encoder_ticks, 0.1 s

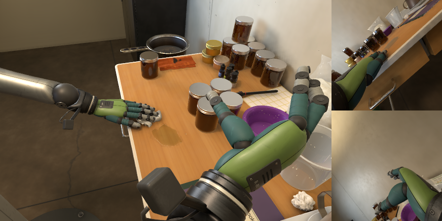R joints -7 42 -11 100 26 24 89, 538 -277 1001, 55 83 9, 75 -54 38, 96, tips 15 -12 123, 21 106 124, 4 106 125, -13 107 122, -28 104 102. L joints -5 13 -30 82 -5 -13 15, 453 66 631, 34 -15 -93, -84 40 -37, 30, tips 56 -104 74, 27 -143 97, 5 -154 101, -18 -144 97, -39 -121 88. Camera 314 -427 1181, 36 64 -68, 87 -49 1
1973,2525,1926,3190,2343,2321,3057,96,15,-12,123,21,106,124,4,106,125,-13,107,122,-28,104,102,1986,2198,1707,2987,1991,1903,2218,30,56,-104,74,27,-143,97,5,-154,101,-18,-144,97,-39,-121,88

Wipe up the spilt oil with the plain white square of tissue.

1974,2525,1926,3190,2343,2321,3056,96,15,-12,123,21,106,124,4,106,125,-13,107,122,-28,104,102,1991,2200,1706,2980,1999,1884,2222,15,56,-103,75,24,-139,101,0,-144,110,-18,-144,97,-40,-123,85
